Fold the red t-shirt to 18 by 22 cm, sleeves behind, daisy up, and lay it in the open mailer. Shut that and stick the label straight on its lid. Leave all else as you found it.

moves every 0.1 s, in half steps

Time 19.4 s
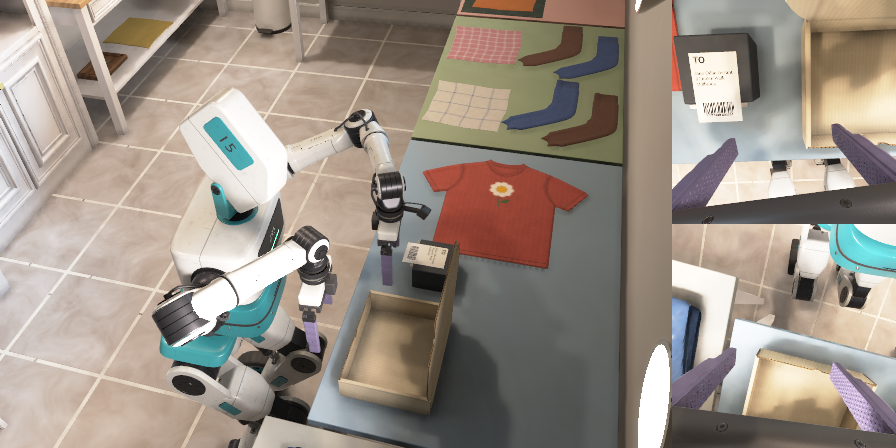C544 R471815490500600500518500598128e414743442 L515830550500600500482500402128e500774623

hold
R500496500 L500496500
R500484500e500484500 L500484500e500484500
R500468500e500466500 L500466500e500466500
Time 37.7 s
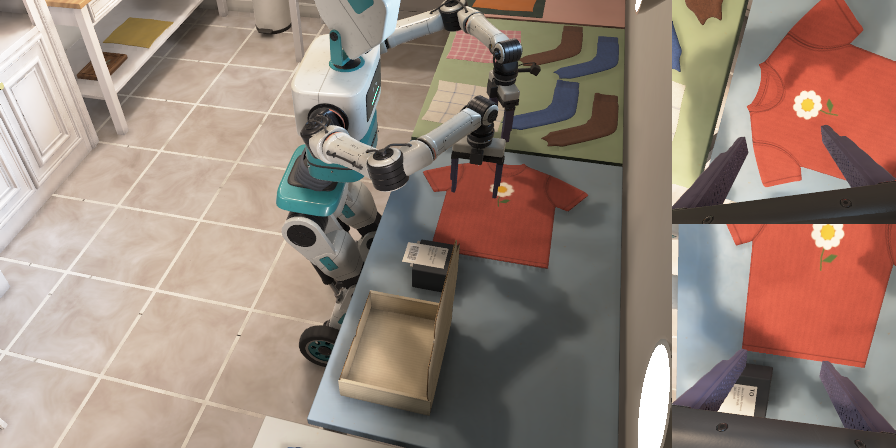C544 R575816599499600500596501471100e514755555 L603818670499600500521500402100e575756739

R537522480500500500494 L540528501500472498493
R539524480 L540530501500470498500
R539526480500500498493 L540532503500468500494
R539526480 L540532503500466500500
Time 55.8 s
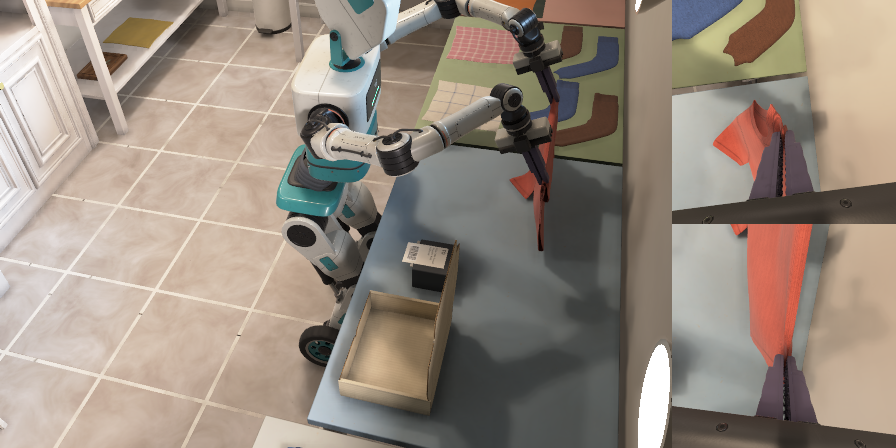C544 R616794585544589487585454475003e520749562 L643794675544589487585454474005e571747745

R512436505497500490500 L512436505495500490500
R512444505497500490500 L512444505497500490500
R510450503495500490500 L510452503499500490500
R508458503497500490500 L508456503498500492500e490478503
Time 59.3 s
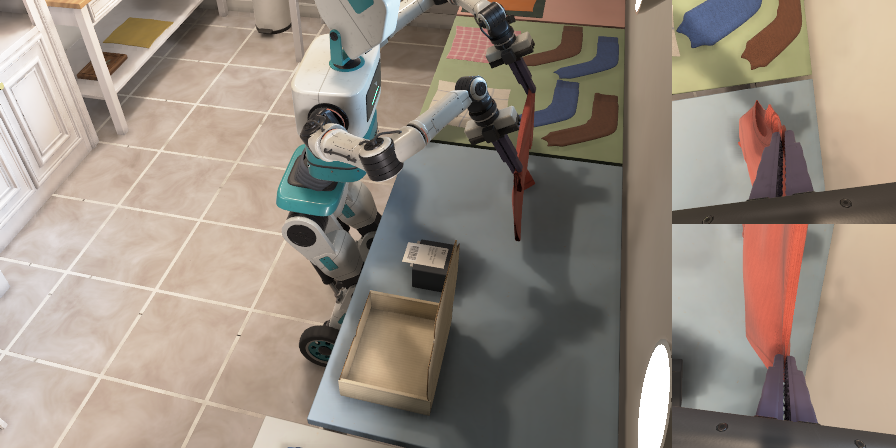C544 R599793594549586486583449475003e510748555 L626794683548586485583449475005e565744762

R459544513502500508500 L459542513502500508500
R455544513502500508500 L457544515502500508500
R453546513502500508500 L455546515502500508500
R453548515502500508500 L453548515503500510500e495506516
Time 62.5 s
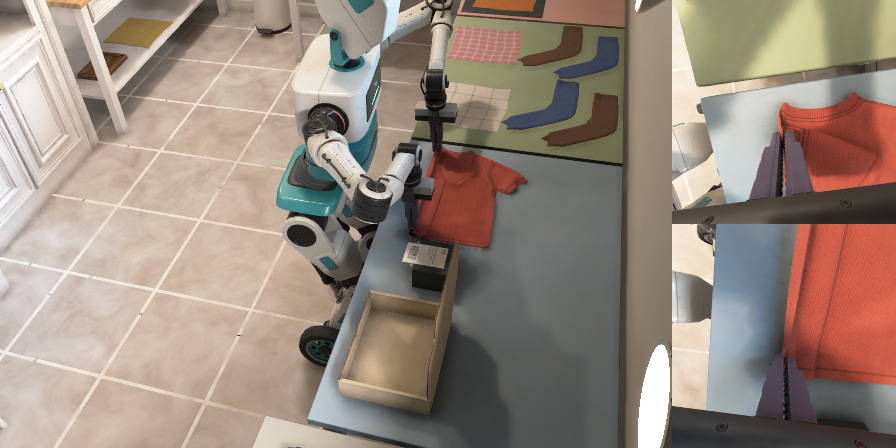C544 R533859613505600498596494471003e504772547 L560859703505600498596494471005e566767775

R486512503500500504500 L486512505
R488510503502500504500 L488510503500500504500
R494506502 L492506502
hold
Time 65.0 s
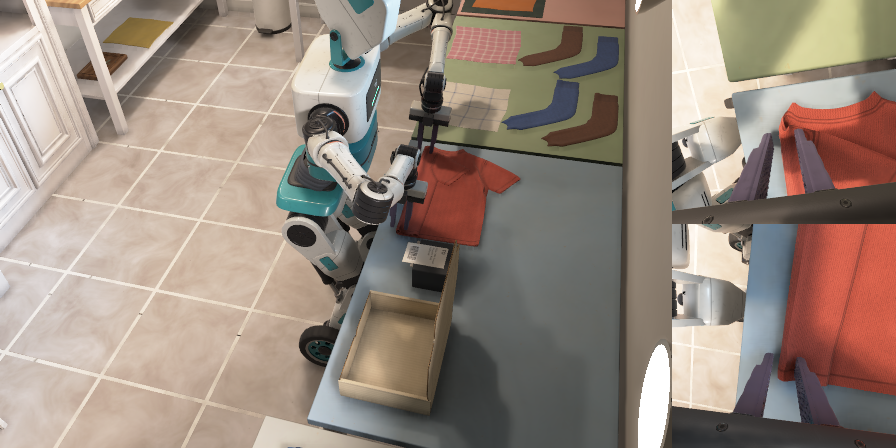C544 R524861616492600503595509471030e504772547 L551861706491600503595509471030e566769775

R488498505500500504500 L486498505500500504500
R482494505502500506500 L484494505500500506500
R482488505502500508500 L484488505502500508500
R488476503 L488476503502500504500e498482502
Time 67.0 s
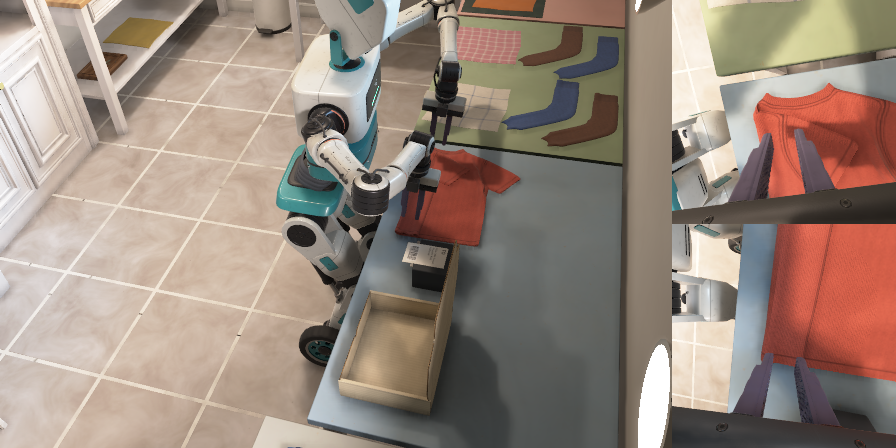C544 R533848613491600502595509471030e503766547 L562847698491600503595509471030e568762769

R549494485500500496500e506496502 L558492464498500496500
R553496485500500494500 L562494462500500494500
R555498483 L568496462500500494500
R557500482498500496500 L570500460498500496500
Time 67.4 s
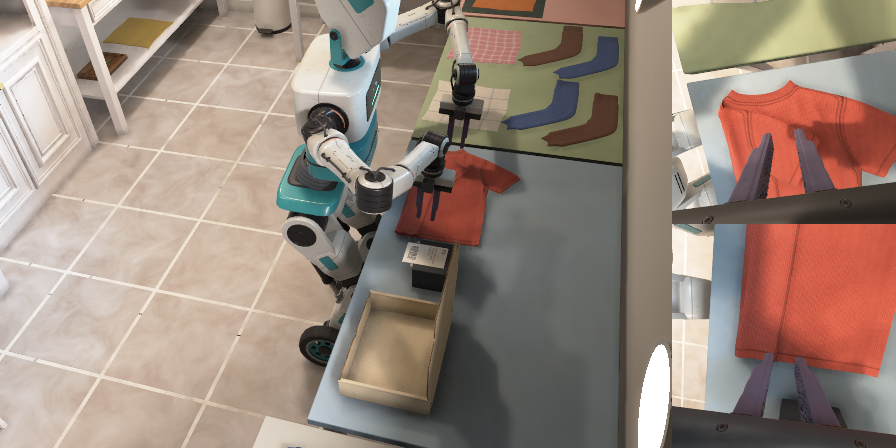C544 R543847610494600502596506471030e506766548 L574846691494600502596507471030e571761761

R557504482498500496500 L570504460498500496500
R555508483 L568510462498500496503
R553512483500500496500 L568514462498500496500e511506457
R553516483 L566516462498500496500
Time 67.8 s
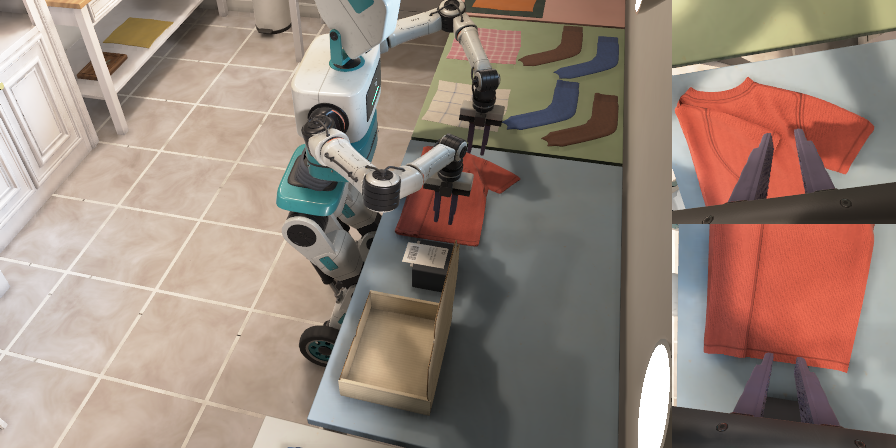C544 R557848606496600501596504471030e510767550 L591847682495600501596505471033e575763751

R549518485498500496500e519504509 L562518464500500494500
R545518485498500496500e519500511 L556522468
R539520488 L550522473498500496500
R535520488500500496500 L545522475
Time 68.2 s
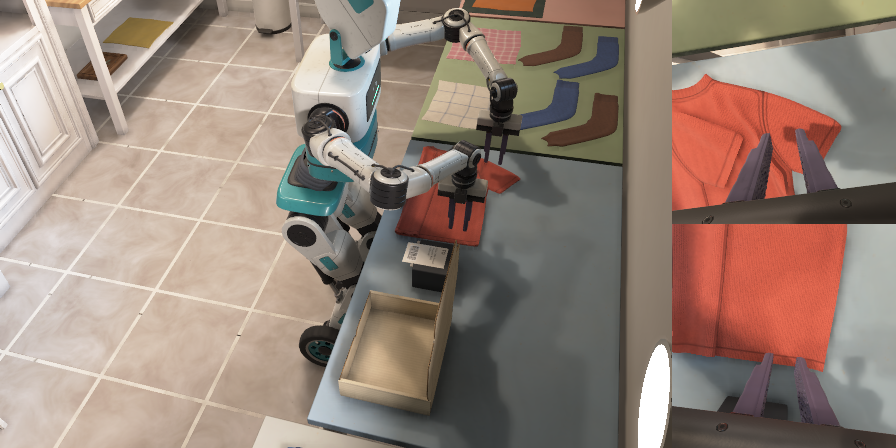C544 R567853603498600500596502471030e515768553 L603852675498600501596503471033e577767741

R529516490 L541520477
R526516492 L535518480500500496500
R524514495 L529516484
R520512495500500498500 L525514486
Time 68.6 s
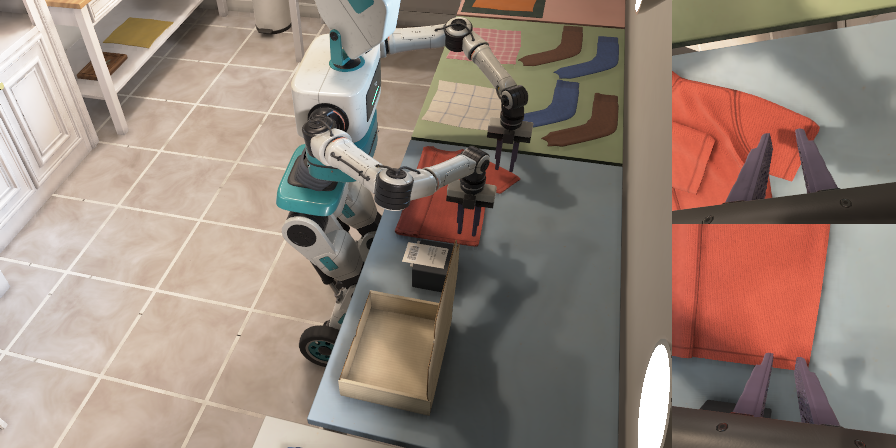C544 R572856601499600500596501471030e517770554 L610856671499600501596501471033e577771734

R516512495 L521512487
R514510495 L517512489
R508506498 L512508493
hold
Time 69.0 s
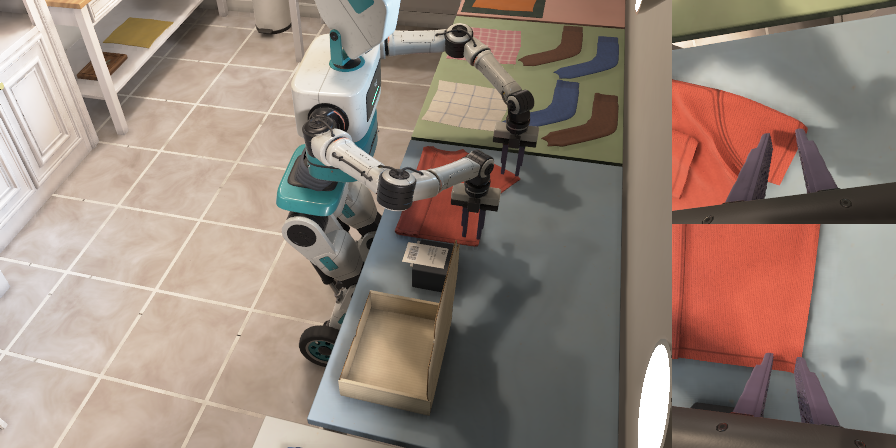C544 R575858600499600500596501471030e519771555 L615858668499600501596501471033e577773730

R500500500
hold
hold
R500502500 L500502502
R500506500 L500508500
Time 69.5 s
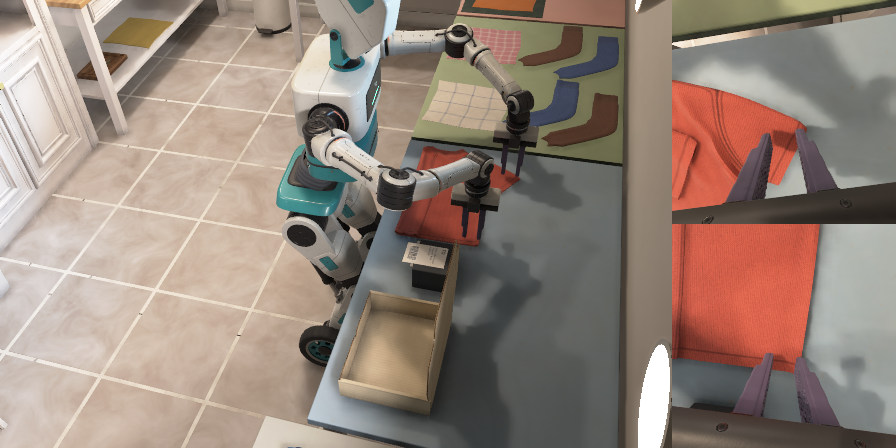C544 R575858600500600500596500471030e519771555 L615858668500600500596500471033e577773730

R500514500 L500514500
R498518500 L500518500
R498520500 L500520500
R500518500 L500520500
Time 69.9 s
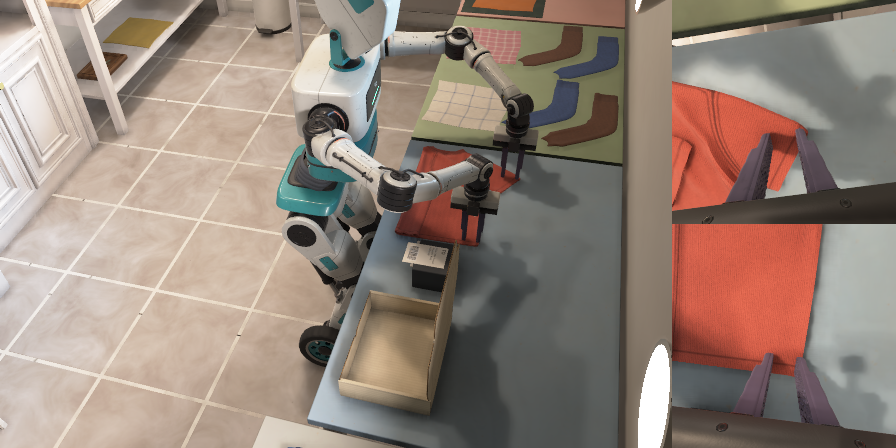C544 R575862600500600500596501471030e519773555 L615862668500600500596501471033e577775730

R500514500 L500514500
R500510500500500500495 L500510500500500500494
R498506500 L498506500
R496504500500500500493 L496506500500500500493
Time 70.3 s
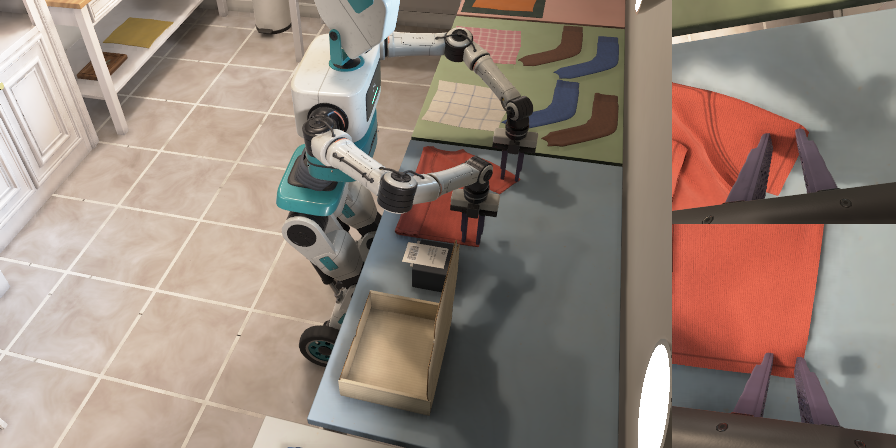C544 R575864600500600500596500471030e519773556 L615864668500600500596500471033e577776729

R496504502500500500504
R496504500500500500495 L494504502500500500493
R496504500
R494504500 L494504502
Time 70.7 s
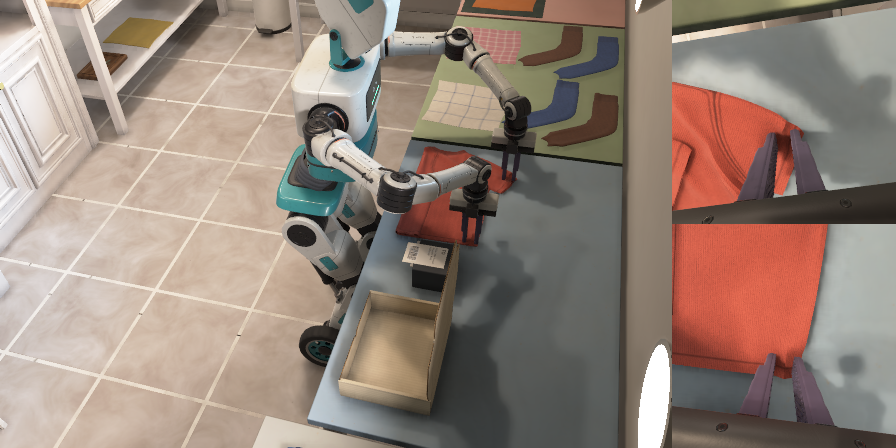C544 R575864600500600500596500471020e519773555 L614864668501600500596499471019e577776730

hold
R494504500500500502495 L496504504500500502494
L494504504
R496504500
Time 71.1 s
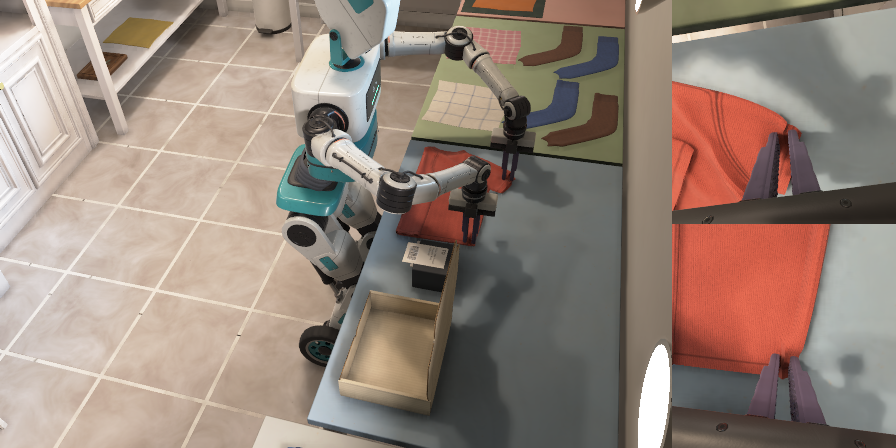C544 R574864600500600500596500471013e519773555 L614864668500600500596500471013e577776731

R494504500 L494504502
R494504500500500500493 L494504502502500500493
R494504502500500500493 L494504502500500500493
R494506500500500500495 L494506502500500500495
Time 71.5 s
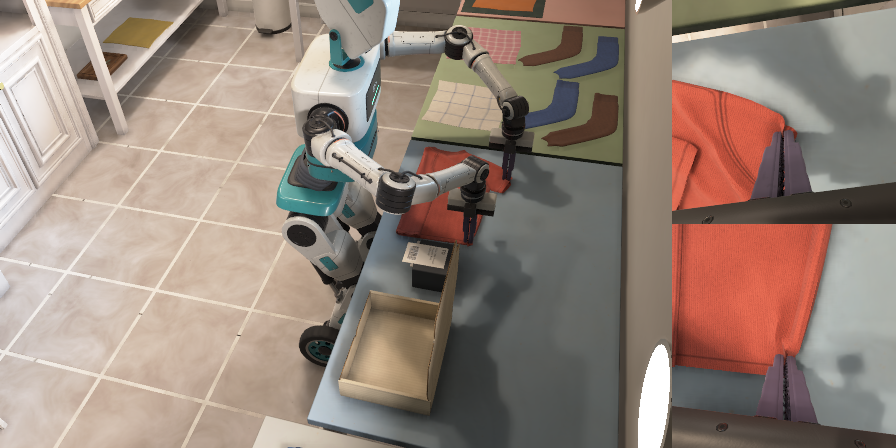C544 R573864601501600500596500471003e518773555 L613864669500600500596499471003e577776732

R492504500 L494504504
R492504500 L492504504
R494506500
hold
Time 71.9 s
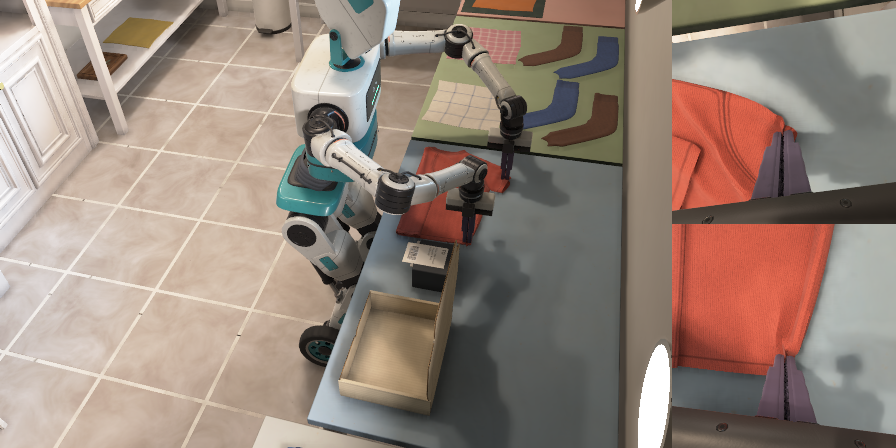C544 R573864601501600500596499471002e518773555 L612864669501600500596499471002e577775733

R496504500500500502500
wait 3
R498502498 L498498500
R496498498500500500500 L496492502500500500500
R496494500498500498500 L496486502500500498500
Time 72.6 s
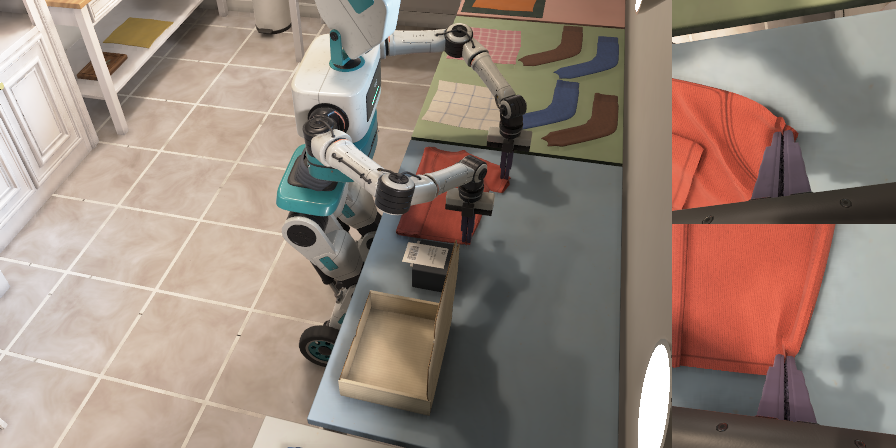C544 R572863601501600500596499471002e517773554 L611863669501600500596499471002e577775733

R496490500 L496482502
R496490500500500498500 L494480500500500498500
R498490500500500496500 L492480500498500498500
R498488502 L492480502498500496500
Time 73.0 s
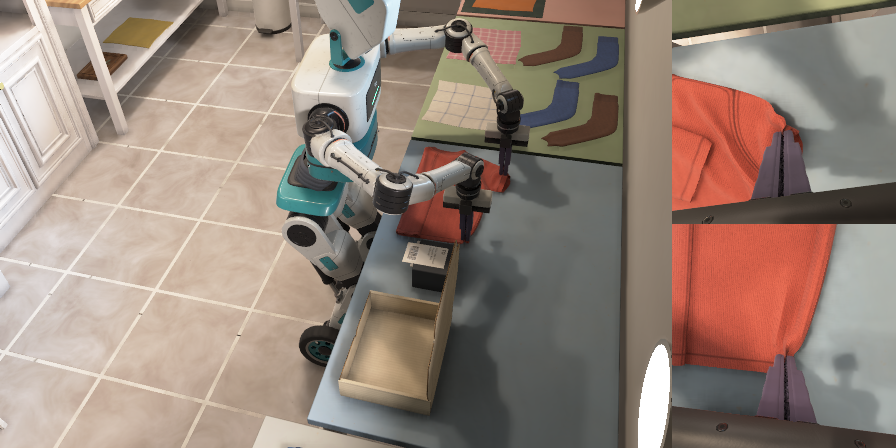C544 R571861601503600499596497471002e516772554 L610858670503600499596497471002e577772736

R496486502500500496500 L490478505
R494486502500500496500 L488476505500500498500
R492486502498500496500 L486474505500500496500
R492486502498500496500e492484497 L484474505500500496500
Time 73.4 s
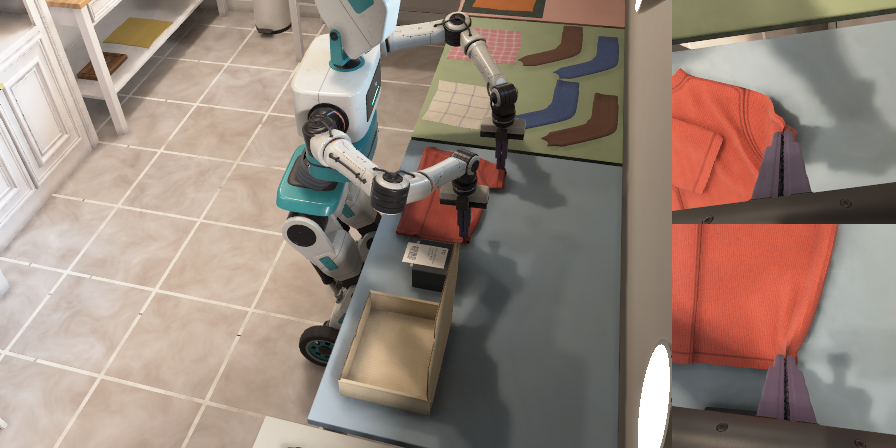C544 R570858602506600498596494471002e514771552 L607853671506600498596494471002e577768739

R490484503498500496500 L480474507500500496500e495474518
R488484503500500496500 L476474507498500496500
R486484503500500494500 L472472508498500494500
R484486505498500494500 L469476510500500494500
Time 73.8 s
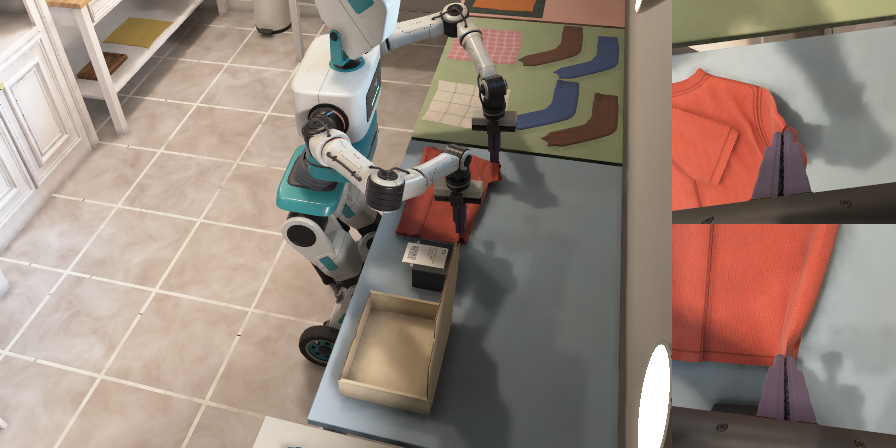C544 R567854602510599498595490471002e512768551 L602847672510599497595489471002e576763744

R484486507498500494500 L467476510500500496500
R482488507498500494500 L465478512498500496500
R480490505498500494500 L461482512498500494500
R478492505498500494500 L459486513498500494500
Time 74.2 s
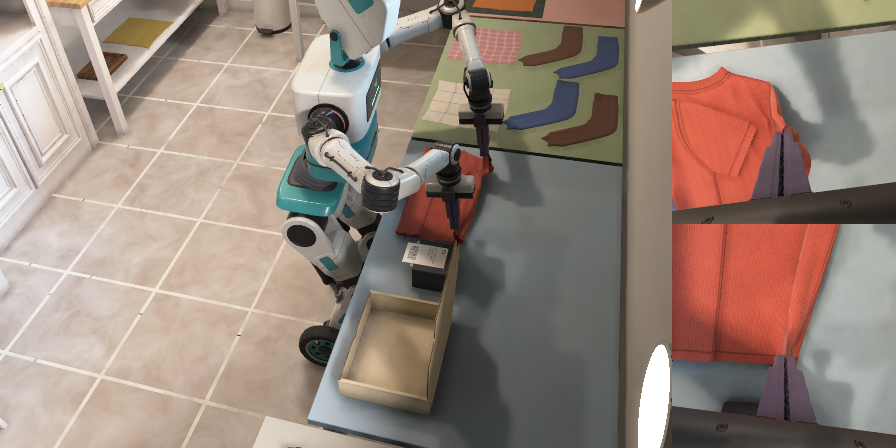C544 R563852604514599496595485472002e509767550 L593843675515599495595485471002e574759750

R478494505498500494500 L457492513500500494500
R478496507498500494500 L457496513500500494500
R480498507498500494500 L457500513498500494500
R480502505498500494500 L459504513498500494500
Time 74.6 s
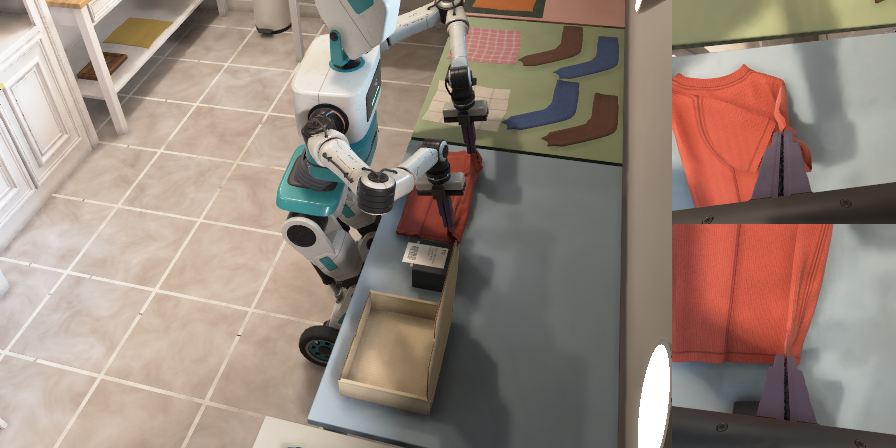C544 R559851605519598494594480472002e506767548 L584842678519598494594480472002e573757754

R480504505500500494500 L459508513498500494500
R480508505500500494500 L463512512
R482508505498500494500 L465516512500500496500e500498502
R484508505498500494500 L469520510500500494500e502498498
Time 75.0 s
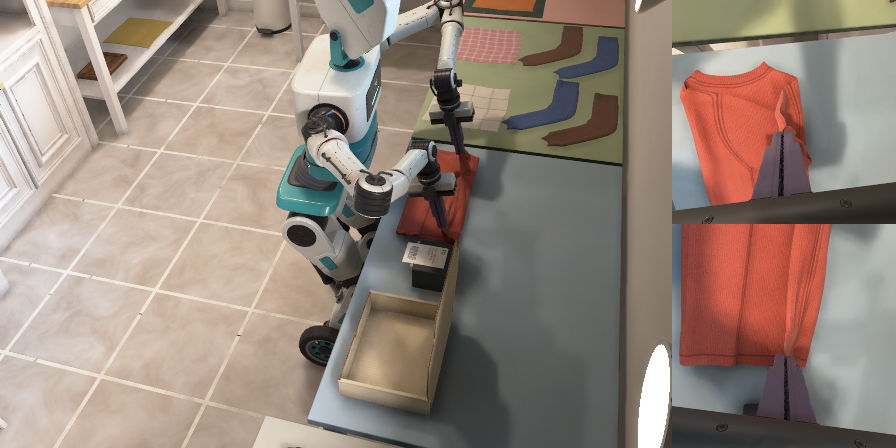C544 R554852606524597493593475472002e504768547 L576845680523597493593476472002e572757755

R486510505498500494500 L472520508498500494500e502504498
R488510505498500494500 L476520507498500494500
R490510505 L478520507
R492510502500500496500 L480522505500500496500
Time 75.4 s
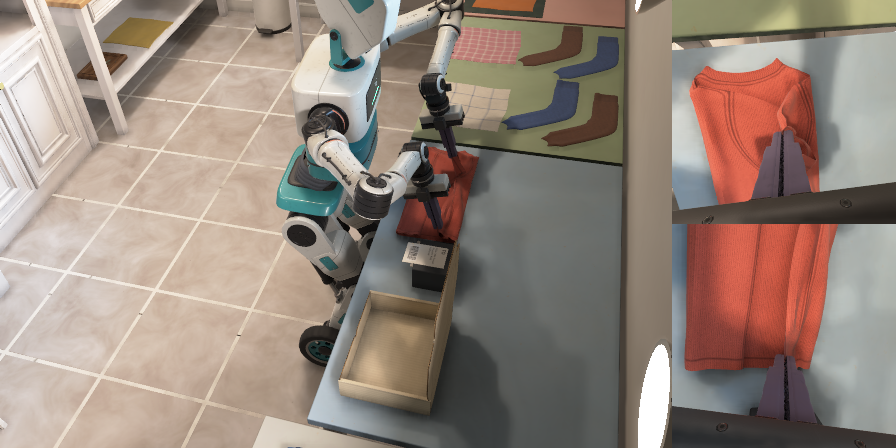C544 R552855607527596492592472472002e504769547 L570849682527596492592472472002e573758755

R492510502500500496500 L484522505500500496500
R492510502500500496500 L488520505498500496500
R494510502498498496500 L490518503498500496500
R496508500498500496500 L490516503
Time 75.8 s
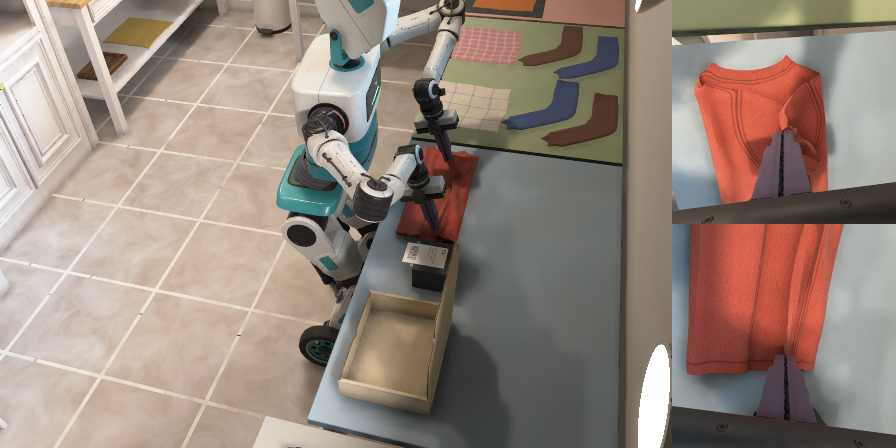C544 R550857608530595491591469473002e504771547 L568854682530595491591469472002e574761753

R498508500500500496500 L492516502500500496500
R498508500 L494514502
R498508500500500498500 L496514500500500498500
R498506500498500498500 L496514500500500498500
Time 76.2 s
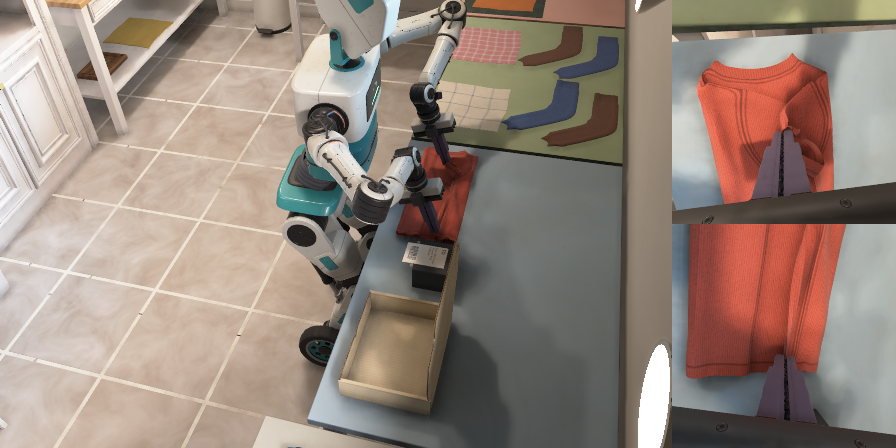C544 R550859608532594491590467473002e504772547 L567857683531594491590467473002e574764752

R498506500498500498500 L496512502498500496500
R498504500500500498500
L500502500
R500500500
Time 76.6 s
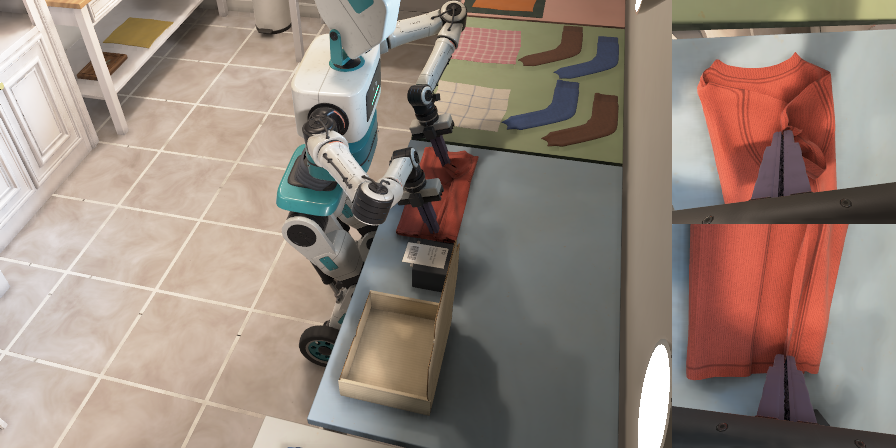C544 R550859608533594490590466473002e504773547 L566858683533594490590466473002e575765752

hold
hold
R500500500500500502510 L500500500502500504510
R498500500500500504508 L498500500502500506508
R496500502502500508500 L496500500503500510500
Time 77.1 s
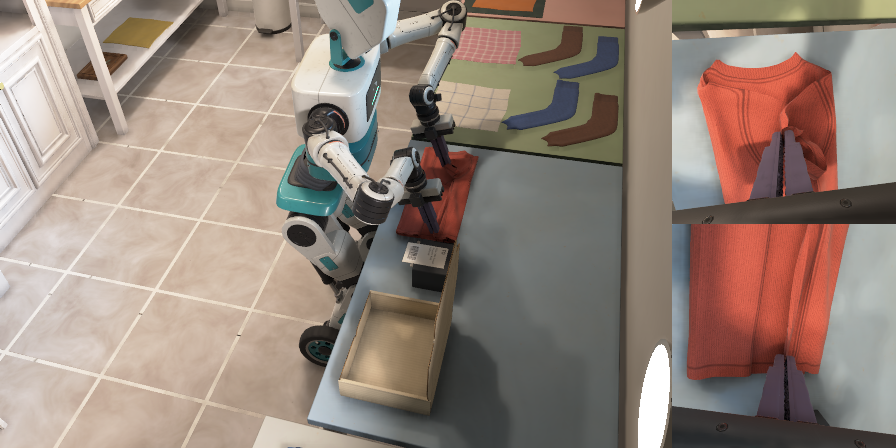C544 R550859608531595491591468473002e504773547 L566858683530595491591468473012e575765752

R494498502503500512516 L492502502505500514506e498490502
R492498502505500514500 L492502500505500516500e498490502
R492498502505500516514 L490502501505500518515e498494502
R492498500505500514500 L492500502505500518500
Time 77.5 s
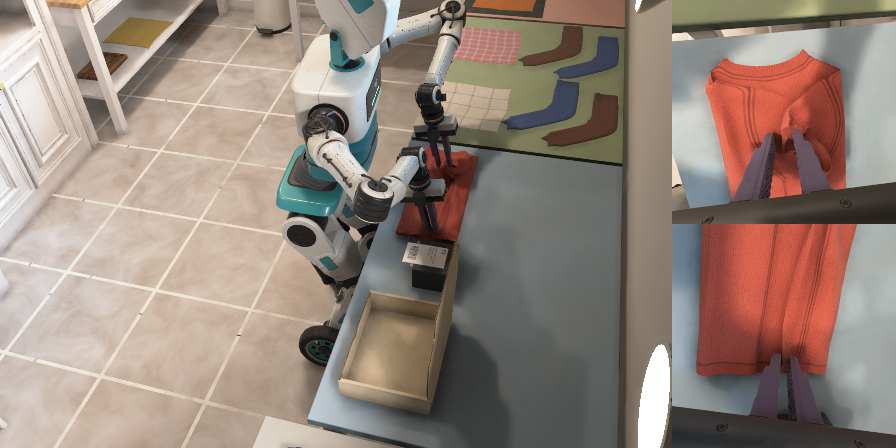C544 R548859608523597493593476472010e505771547 L565859683521598494593478472025e574763752

R494498502503500512512 L494500502505500516503
R494500502503500510500 L494500500503500512500
R496500500502500508500 L496500500502500508500
R496500500502500506500 L496502500502500506500
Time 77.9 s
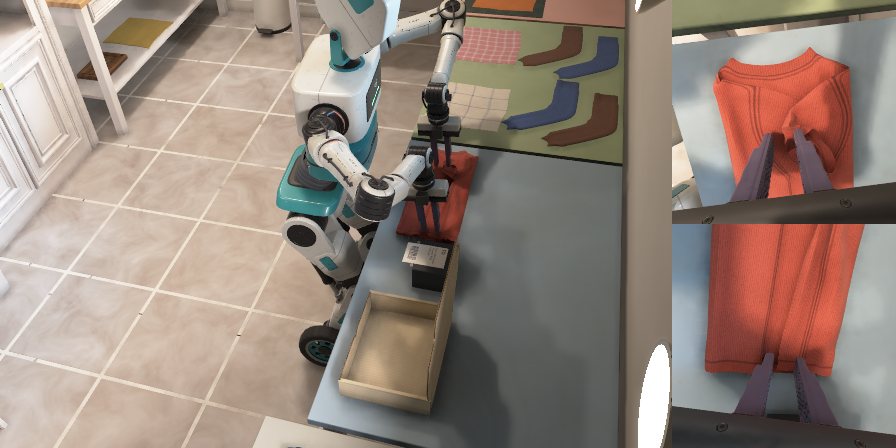C544 R547859609513599496595486472028e505771547 L563859683510599497595490471028e574763753

R496500500502500506500 L496504498502500506500
R496500502502500506500 L496506496502500508500
R496500502502500508500 L494506496503500510500
R494502502503500510500 L490504495503500510500
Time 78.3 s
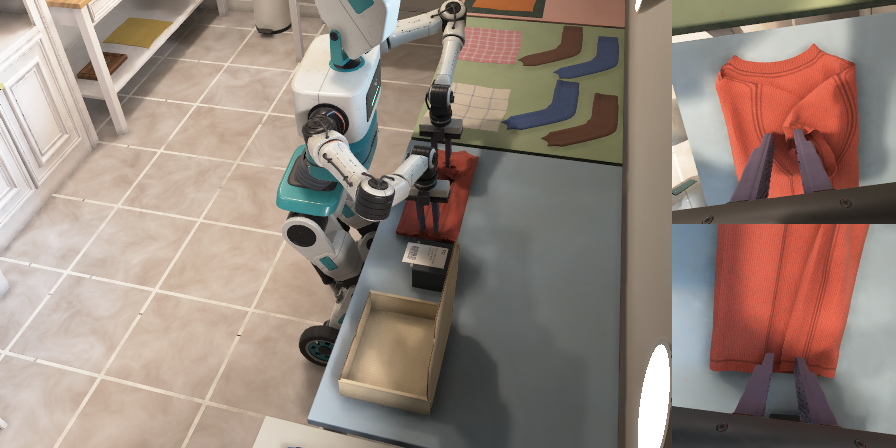C544 R546859609508600498595491471028e505771547 L562860683504600499596496471028e575765752

R492500502502500508500 L486502495503500510500
R490498503502500506500 L482500495502500508500
R488496503500500506500 L480500495
R490496503500500504500 L478500495500500502500
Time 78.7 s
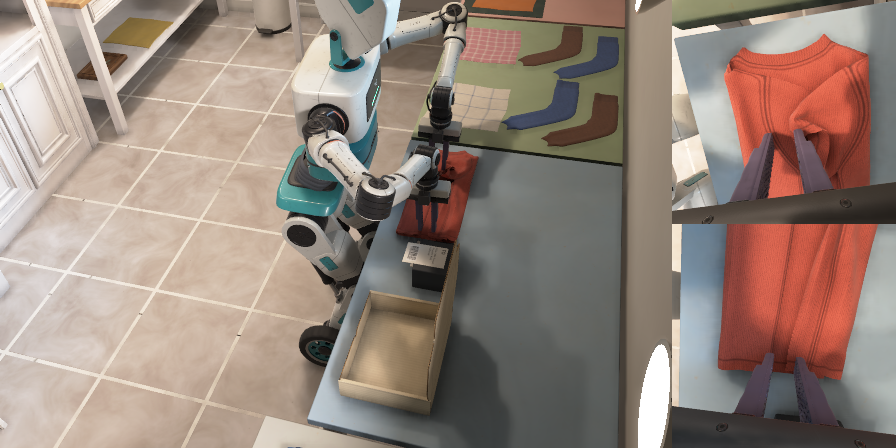C544 R544858609503600499596497471028e506770548 L558860682499600501596501471028e575765750

R492494502502500504500 L476500498500500502500
R492494502 L476498498500500502500
R494494502500500502500 L478498497500500502500
R494496502500500502500 L482498499
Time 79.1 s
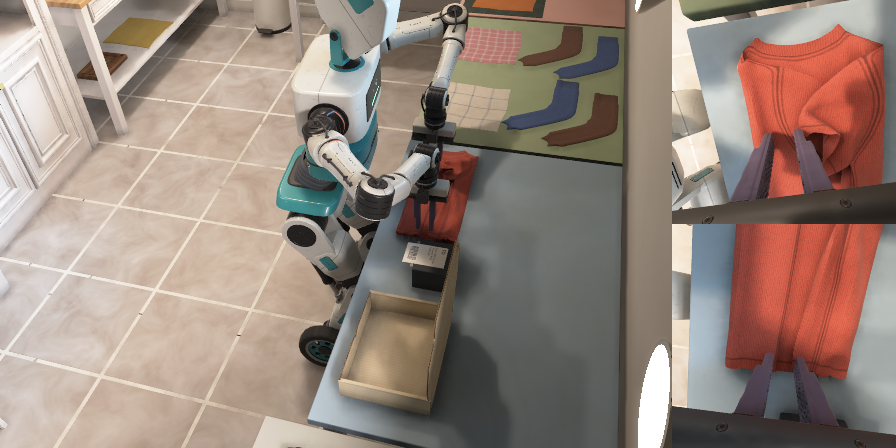C544 R542857610501600500596499471028e505770547 L553859681497600501596503471028e576766748

R496496502500500502500 L488498499
R498492500 L494492498
R500486502 L500486500
R502482502e500484500 L502480500
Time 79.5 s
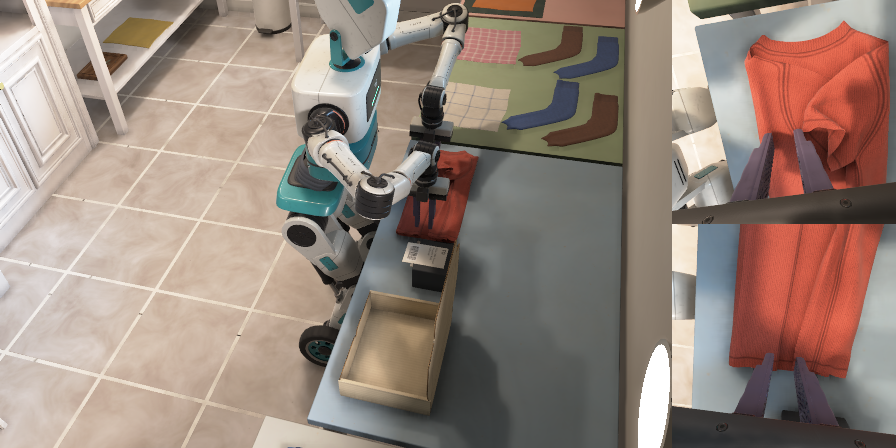C544 R542855610500600500596500471028e505769547 L552858681497600501596503471028e575765748

R502476504 L502474498
R504468504 L502464498
R504464504 L500458498500500498500
R506458506 L502452498
